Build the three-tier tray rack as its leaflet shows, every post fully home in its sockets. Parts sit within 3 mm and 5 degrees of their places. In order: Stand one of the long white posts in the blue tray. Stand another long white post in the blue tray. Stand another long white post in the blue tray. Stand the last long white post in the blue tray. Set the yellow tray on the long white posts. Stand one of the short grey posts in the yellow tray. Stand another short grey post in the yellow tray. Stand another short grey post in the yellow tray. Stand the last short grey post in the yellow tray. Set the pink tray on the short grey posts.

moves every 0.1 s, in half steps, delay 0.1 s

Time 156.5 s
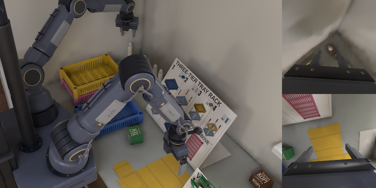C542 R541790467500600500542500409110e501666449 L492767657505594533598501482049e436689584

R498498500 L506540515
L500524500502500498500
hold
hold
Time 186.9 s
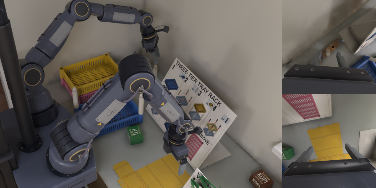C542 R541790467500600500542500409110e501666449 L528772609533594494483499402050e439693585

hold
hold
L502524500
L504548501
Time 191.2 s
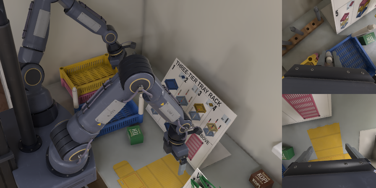C542 R541790467500600500542500409110e501666449 L491778581534594494483500401021e414669578

L498536498
L498534498
L498522500
hold
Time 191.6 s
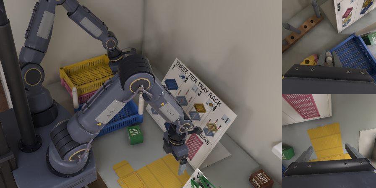C542 R541790467500600500542500409110e501666449 L491784581534594494483500401022e417672580

hold
hold
L498506500500500500523
hold
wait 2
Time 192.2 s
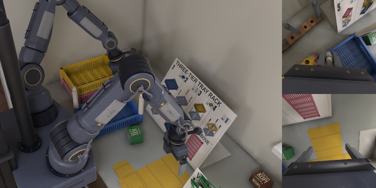C542 R541790467500600500542500409110e501666449 L491784581534594494483500401029e417672580

hold
hold
hold
L498498498
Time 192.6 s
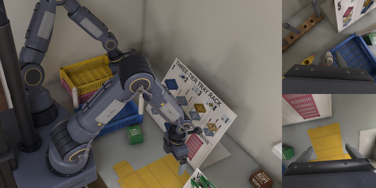C542 R541790467500600500542500409110e501666449 L491785581534594494483500401044e418672580

hold
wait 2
L498468500
L496440499500498500500
L480430499500492502500
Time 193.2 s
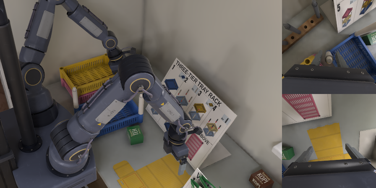C542 R541790467500600500542500409110e501666449 L491779581534594494484500401044e414669578

L459446495499486508503
L441468496498478512500
L432490493496470515504
L428502494496466517500
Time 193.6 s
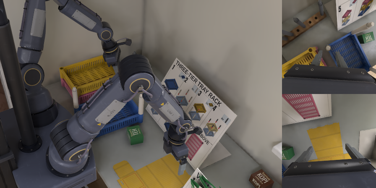C542 R541790467500600500542500409110e501666449 L480772581528596498499498400048e407662571

L430502493496466517500
L428502494496466519500
L426504492496466519500
L428506492496466519500
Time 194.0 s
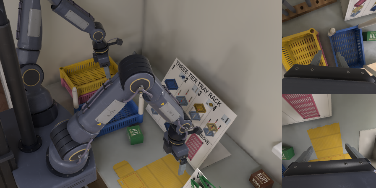C542 R541790467500600500542500409110e501666449 L466772579516599500523497403048e402659566

L428508492496466517500
L428508492498466516500
L430510491498466516500
L443514494498476512500
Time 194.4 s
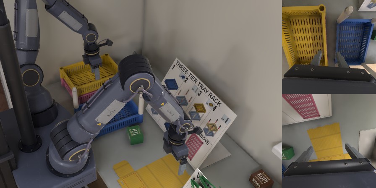C542 R541790467500600500542500409110e501666449 L451774578504600501547499412048e399657563

L459520495497486508500
L477524497
L492524497500498502500
L498514498
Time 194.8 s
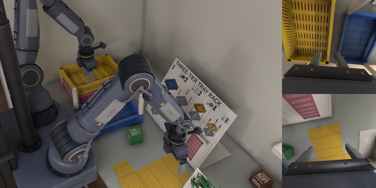C542 R541790467500600500542500409110e501666449 L446779577500600500552500415048e401658564

L500504498
hold
hold
L513512508
L529524518
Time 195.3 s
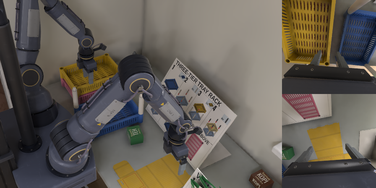C542 R541790467500600500542500409110e501666449 L447780577500600500552500415048e403658565

L535532523
L533534522
L529536518
L526536515
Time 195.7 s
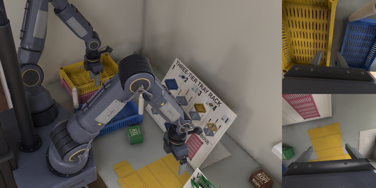C542 R541790467500600500542500409110e501666449 L454788582500600500552500415048e413663570

L524534515
L520528513
L511516507
L504506501
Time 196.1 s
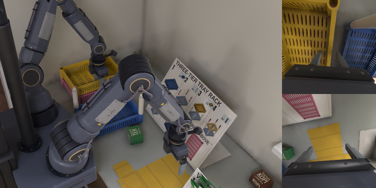C542 R541790467500600500542500409110e501666449 L458794585500600500552500415048e419668574

hold
L498498498500500500460
L498498498500500500460
L500498498500500500460
hold
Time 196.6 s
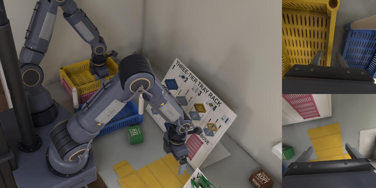C542 R541790467500600500542500409110e501666449 L459794585500600500552500415037e419668574

L498498500500500500463
hold
hold
hold
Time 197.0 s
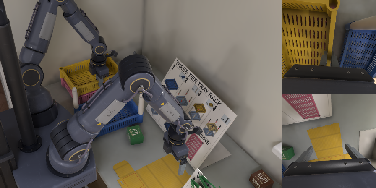C542 R541790467500600500542500409110e501666449 L459794585500600500552500415010e419668574

L500500498
hold
hold
hold
L498470498
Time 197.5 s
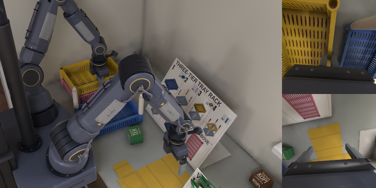C542 R541790467500600500542500409110e501666449 L459794585499600500552501415010e420668573

L499438496
L504408485
L508394473500502500500
L513386464
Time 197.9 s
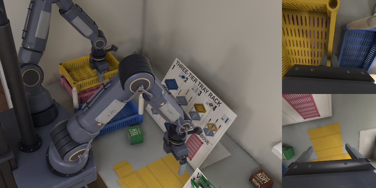C542 R541790467500600500542500409110e501666449 L459780583500600500552500415010e409661567

L518390457500502500500
L528410440500502500500
L535428419
L539452402500502500500
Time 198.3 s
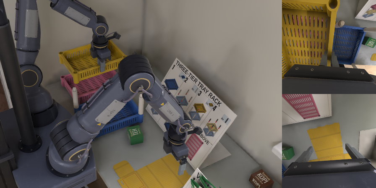C542 R541790467500600500542500409110e501666449 L464760572500600500551500414010e401655559

L542470395500502500500
L543484387
L541492387500502500500
L541498387500504500500
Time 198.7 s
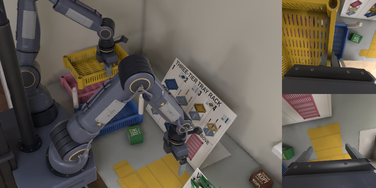C542 R541790467500600500542500409110e501666449 L473754550500600500550500414010e407655555

L540504394
L531510413
L520516441
L510520470
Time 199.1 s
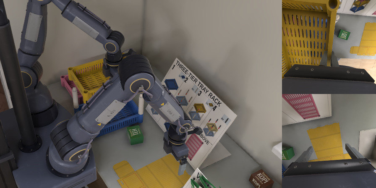C542 R541790467500600500542500409110e501666449 L481756531500600500549500413010e418656550

L501522490
L496516501
hold
hold
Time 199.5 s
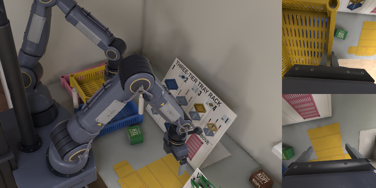C542 R541790467500600500542500409110e501666449 L482760528500600500549500413010e421656550

hold
hold
L500506502502500502500
L502514502504500501500
L502520502e521510503
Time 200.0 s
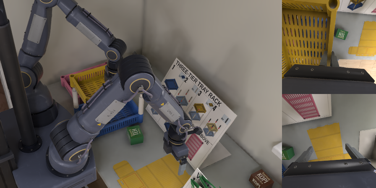C542 R541790467500600500542500409110e501666449 L482761528499600501549501413010e422657549

L500518502
L498518502
L496518501
L496518501
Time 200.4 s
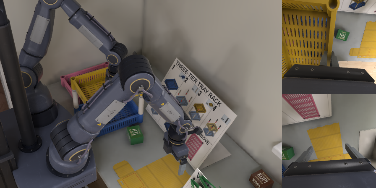C542 R541790467500600500542500409110e501666449 L482765529500600501549501413010e425658550

L496518501
L498512500
hold
hold
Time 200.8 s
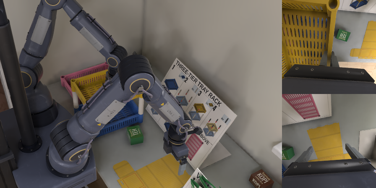C542 R541790467500600500542500409110e501666449 L482767529499600501549501413010e426659550

L498504500500500500530
hold
hold
hold
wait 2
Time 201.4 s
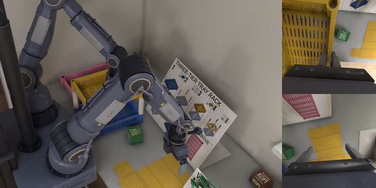C542 R541790467500600500542500409110e501666449 L483768529499600501549501413032e427659550

hold
hold
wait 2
L498468500
L501438504500502500500
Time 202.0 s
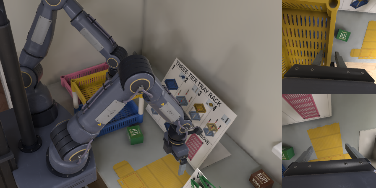C542 R541790467500600500542500409110e501666449 L482768529499600501549502413040e426659550

L519420520500508498500
L538430541499516494500
L553448565499524492500
L558464583500532488500
